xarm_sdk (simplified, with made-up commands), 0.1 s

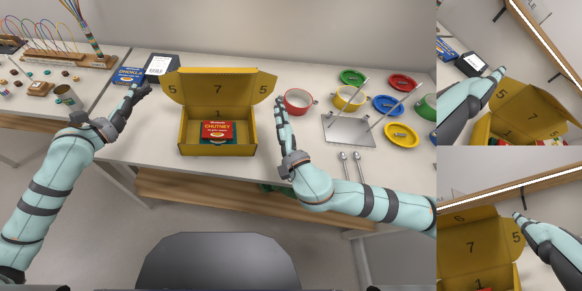R 433 -110 145, 57 75 -33, 81 -44 39, 25, tips 47 87 63, 22 121 81, 3 129 86. L 466 163 196, 23 -97 0, -96 -23 17, 23, tips 47 -87 62, 22 -118 85, 4 -129 86. Base. Head 0 52. Camera 122 0 551, 53 0 -85, 0 -100 0
right.set_servo_cartesian([432.9, -109.7, 144.7, 130.2, -59.6, 107.0])
right.set_gripper_position(263)
right.move_thumb(46.9, 87.1, 62.7)
right.move_index(22.3, 120.6, 81.3)
right.move_middle(3.5, 128.7, 85.5)
left.set_servo_cartesian([465.7, 163.0, 196.2, 90.3, -80.0, 13.0])
left.set_gripper_position(243)
left.move_thumb(46.9, -87.4, 62.2)
left.move_index(21.8, -117.6, 85.0)
left.move_middle(3.9, -128.6, 85.7)
base.move(0.0, 0.0, 0.0)
head.move(0.1, 51.9)

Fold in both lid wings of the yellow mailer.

right.set_servo_cartesian([445.3, -122.8, 154.4, 131.0, -68.6, 108.2])
right.set_gripper_position(261)
right.move_thumb(46.9, 87.2, 62.8)
right.move_index(22.2, 120.6, 81.3)
right.move_middle(3.5, 128.8, 85.4)
left.set_servo_cartesian([498.2, 158.6, 195.8, 60.8, -80.5, 49.1])
left.set_gripper_position(242)
left.move_thumb(46.7, -86.9, 62.6)
left.move_index(22.1, -119.9, 81.7)
left.move_middle(3.7, -128.7, 85.8)
base.move(0.0, 0.1, 0.0)
